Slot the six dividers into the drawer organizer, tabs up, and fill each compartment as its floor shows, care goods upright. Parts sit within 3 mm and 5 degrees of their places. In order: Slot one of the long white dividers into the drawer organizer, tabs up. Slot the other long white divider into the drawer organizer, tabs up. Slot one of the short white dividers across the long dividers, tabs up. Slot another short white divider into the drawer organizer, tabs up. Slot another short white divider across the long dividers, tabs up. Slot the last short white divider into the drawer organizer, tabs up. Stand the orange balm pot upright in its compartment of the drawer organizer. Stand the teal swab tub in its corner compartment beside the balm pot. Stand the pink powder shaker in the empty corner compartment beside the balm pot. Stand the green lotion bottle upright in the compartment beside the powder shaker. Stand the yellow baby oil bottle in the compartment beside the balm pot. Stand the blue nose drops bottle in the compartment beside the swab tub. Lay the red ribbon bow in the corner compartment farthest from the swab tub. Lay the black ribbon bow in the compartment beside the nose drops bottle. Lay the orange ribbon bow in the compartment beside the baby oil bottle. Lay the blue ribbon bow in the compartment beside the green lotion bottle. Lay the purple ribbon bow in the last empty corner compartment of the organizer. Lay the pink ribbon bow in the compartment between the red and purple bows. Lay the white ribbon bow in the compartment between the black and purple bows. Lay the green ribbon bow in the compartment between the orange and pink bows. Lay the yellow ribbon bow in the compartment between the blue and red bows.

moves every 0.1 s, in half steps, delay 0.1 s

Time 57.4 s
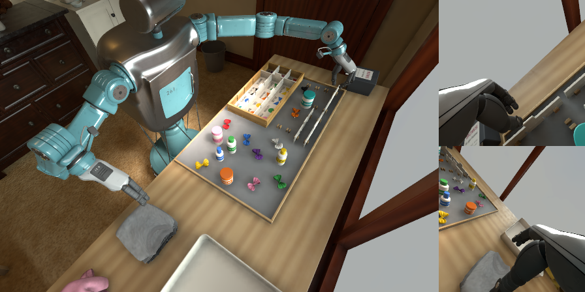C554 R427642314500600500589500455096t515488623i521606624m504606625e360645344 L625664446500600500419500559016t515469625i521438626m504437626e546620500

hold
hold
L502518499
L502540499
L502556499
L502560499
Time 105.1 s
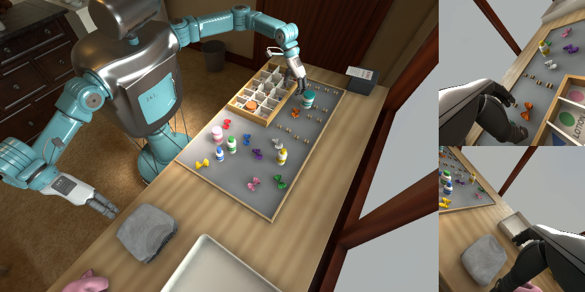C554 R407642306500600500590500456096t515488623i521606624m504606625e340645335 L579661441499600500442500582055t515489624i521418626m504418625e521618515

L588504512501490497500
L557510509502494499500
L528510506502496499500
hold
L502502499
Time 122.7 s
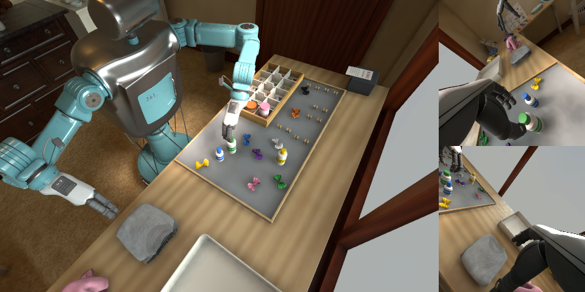C554 R407642306500600500590500456096t515488623i521606624m504606625e340645335 L502664381500600500536500593039t515481624i521426625m504426625e523620474

L497540499t500499500i500501500m500501500
L500530500t501495499i500504499m500502499
L500516500t500499500i500501500m500501500
Lt500495499i500504499m500502499
Lt500500501i500500501m500501500
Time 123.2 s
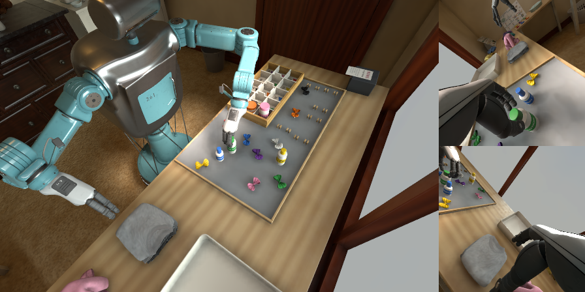C554 R407642306500600500590500456096t515488623i521606624m504606625e340645335 L502671381500600500536500593030t515475624i521430625m504430625e523624474

Lt500497500i500502500
Lt500502500i500499500
Lt500496500i500505500m500504501
Lt500496500
Lm500505500
Lt500496500i500505500m500506500
Lt500496500i500505500m500506500
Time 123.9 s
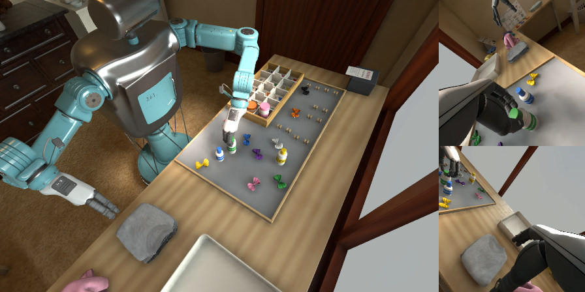C554 R407642306500600500590500456096t515488623i521606624m504606625e340645335 L502671381500600500536500593020t515471624i521436626m504435625e523624474

Lt500499500i500506500m500505500
Li500502499m500501499
Lt500493498i499504498m500501499
Lt501487496i499506497m500502498
Lt501485496i499508498m500504499
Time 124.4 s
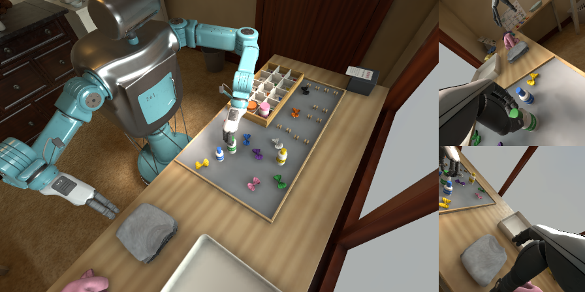C554 R407642306500600500590500456096t515488623i521606624m504606625e340645335 L502671381500600500536500593017t515470624i521438625m504438625e523624474

L500490500m500504498
L500470500t501488497
L510448510i500509497m500505498
L525432530e509464529
L543434552e511466551
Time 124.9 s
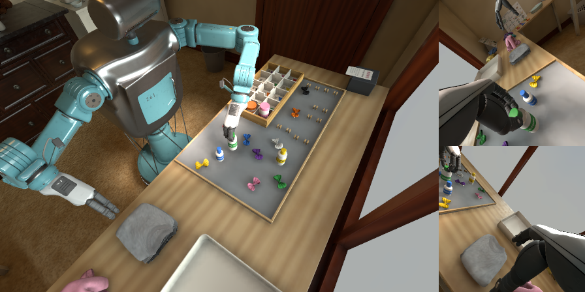C554 R407642306500600500590500456096t515488623i521606624m504606625e340645335 L504661384500600500536500593016t515470624i521439625m504438625e524619476

L558444571e510476570
L568454582e506486576
L572460584e502490576
L573466586e498492573
L573466586
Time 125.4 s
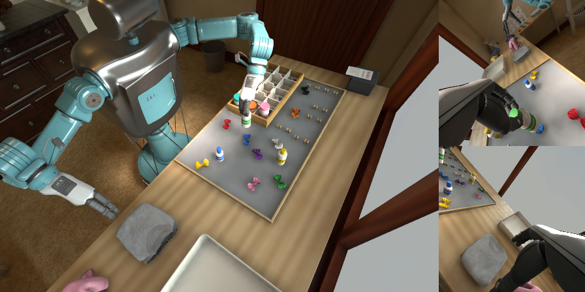C554 R407642306500600500590500456096t515488623i521606624m504606625e340645335 L522649405500600500536500593016t515470624i521439625m504438625e525615496

L573468586
L573474586
L575484587
L576496589e489498547
L571518582e488504542
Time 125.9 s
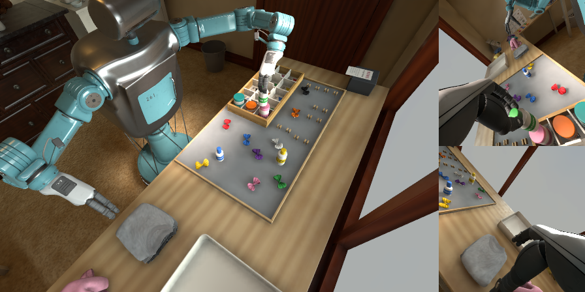C554 R407642306500600500590500456096t515488623i521606624m504606625e340645335 L541644428500600500536500593016t515470624i521439625m504438625e523615510

L559546568e489516535
L540562546e493522524
L519554524
L506536508
L501516502
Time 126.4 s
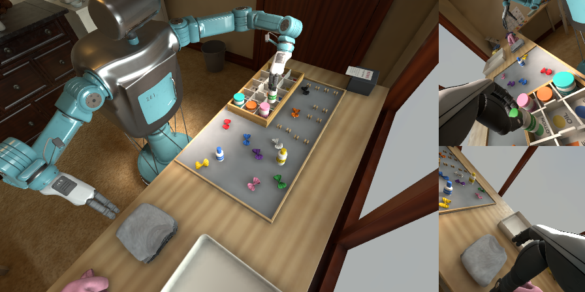C554 R407642306500600500590500456096t515488623i521606624m504606625e340645335 L550656439500600500536500593016t515470624i521439625m504438625e521619516

L500504500
hold
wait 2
L497518499
L497536499
L498548501
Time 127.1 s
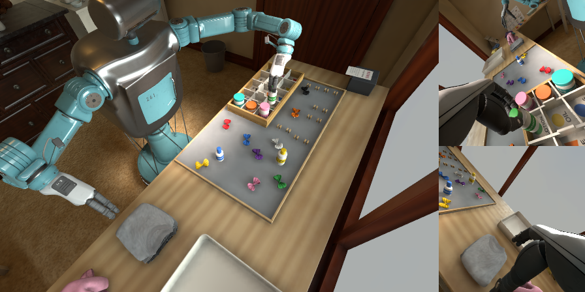C554 R407642306500600500590500456096t515488623i521606624m504606625e340645335 L550659438500600500536500593016t515470624i521439625m504438625e521621516

L500548500
L498538501
L500526500
L500514500
hold
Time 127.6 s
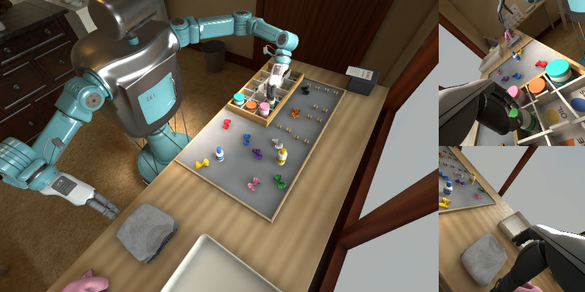C554 R407642306500600500590500456096t515488623i521606624m504606625e340645335 L550669439500600500536500593016t515470624i521439625m504438625e520624517

hold
hold
L500500500t500493499i500504499m500502500
Lt501500500i500501500m500501500
Lt500501500i500499500m500499500
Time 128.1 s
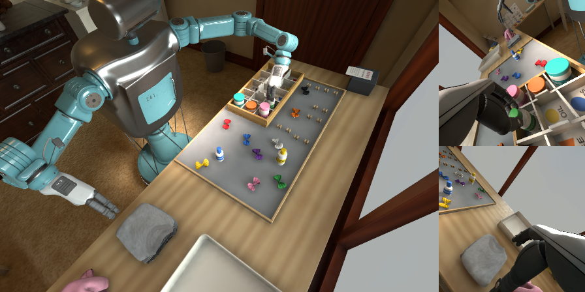C554 R407642306500600500590500456096t515488623i521606624m504606625e340645335 L550669439500600500536500593017t515471625i522438626m504438626e520624517

Lt500501500i500498500m500498500
Lt500501500i500497500m500497500
L500498500t500502500i500497500m500497500
L500484500t500504500i500495500m500495500
L499468494500498500500
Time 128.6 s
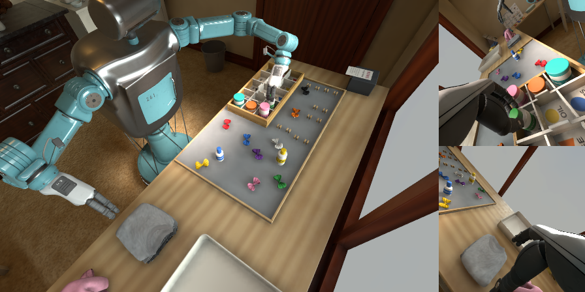C554 R407642306500600500590500456096t515488623i521606624m504606625e340645335 L550668439500600500536500593024t515474625i522434626m504434625e520624517

L500460466500486500500t500502500
L500462432500472500500e512482467
L503470403500460500500e516480449
L502480388500454500500i499500500e517482434
L501488382499452498500e516484424
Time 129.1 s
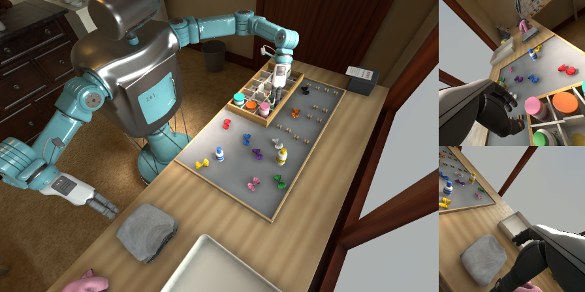C554 R407642306500600500590500456096t515488623i521606624m504606625e340645335 L550659420500600501510499599029t515475625i521432626m504431626e524619506

L502490379499452498500e511484417
L502490379497450499500e507482406
L502492379497450499500e500480398
L502496379499450498500
L503498381499450498500
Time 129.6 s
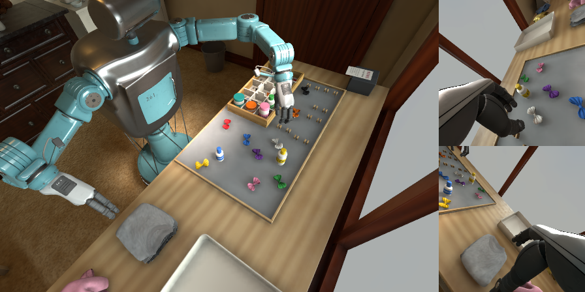C554 R407642306500600500590500456096t515488623i521606624m504606625e340645335 L551657389499600500466499594029t515476625i521432626m504431626e525614481

L501500386499454498500
L500504398499458498500
L501510425499468498500
L502514453499480498500
L503512480500490500500
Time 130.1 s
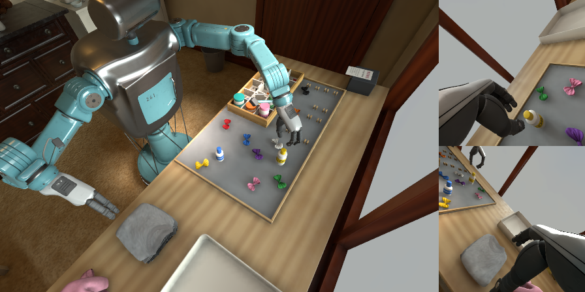C554 R407642306500600500590500456096t515488623i521606624m504606625e340645335 L551659366500600500438500579029t515476625i521432626m504431626e516613455

L501506493
hold
hold
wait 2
L502516499t500499500m500501500
L501532497
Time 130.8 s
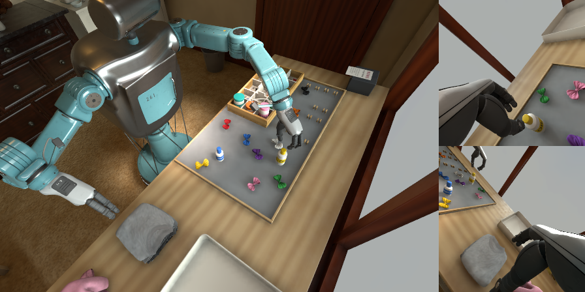C554 R407642306500600500590500456096t515488623i521606624m504606625e340645335 L551659365500600500437500578029t515476625i521432626m504431626e516614454

L500546496
L500546496e498516496
L499540498
L500528500
L500516500
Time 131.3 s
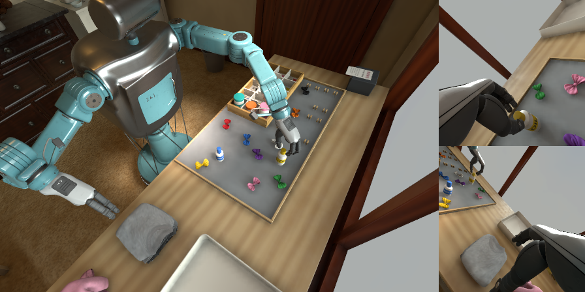C554 R407642306500600500590500456096t515488623i521606624m504606625e340645335 L551670364500600500437500578028t515475625i521432626m504432626e515619453

hold
hold
hold
Lt500494500i500506500m500506500
hold
Lt500494500i500506500m500506500
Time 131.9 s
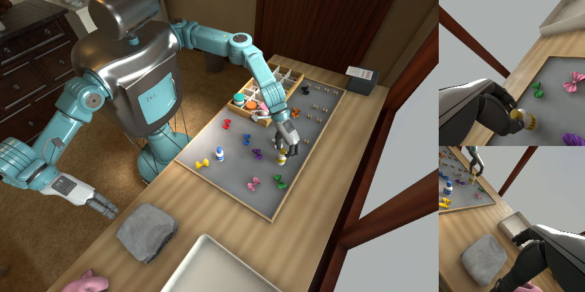C554 R407642306500600500590500456096t515488623i521606624m504606625e340645335 L551671364500600500437500578020t515471625i521436626m504436626e515619453

Lt500494500i500506500m500506500
Lt500495500i500506500m500506500
Lt500499499i500501499m500503499
Lt500493497i500504498
Lt501488496i500506497m501502498
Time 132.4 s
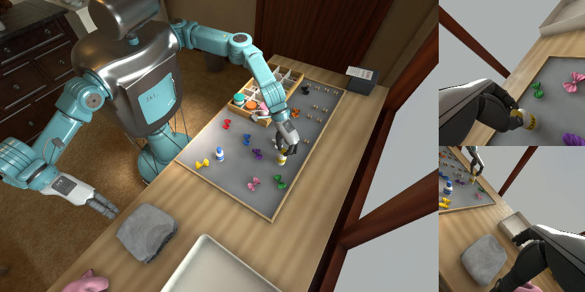C554 R407642306500600500590500456096t515488623i521606624m504606625e340645335 L551671364500600500437500578014t515469625i521440625m504441626e515619453

Lt501484495i500509497m501504498
Lt501486496
L500490500
L500472500m500505498
L498448508
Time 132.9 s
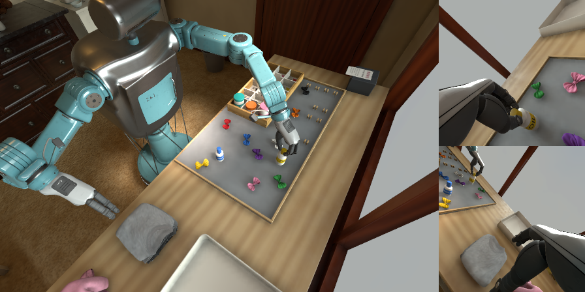C554 R407642306500600500590500456096t515488623i521606624m504606625e340645335 L551669364500600500437500578012t515467624i522440625m504440625e515618453

L495428525
L492428554
L487442582e535462592
L484460601e534470611
L481470610e527480615
